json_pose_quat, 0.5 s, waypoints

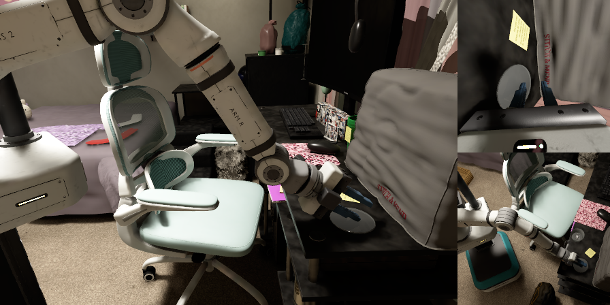R 551 627 32, 61 60 -51, 36 37 86, 31. Camera 731 73 390, -67 63 -38, 70 71 -4
{"arm": {"position": [0.551, 0.627, 0.032], "rotation": [0.191, 0.333, 0.804, 0.454], "gripper": 0.031}}

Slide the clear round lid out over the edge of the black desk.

{"arm": {"position": [0.508, 0.599, 0.028], "rotation": [0.190, 0.333, 0.807, 0.450], "gripper": 0.032}}
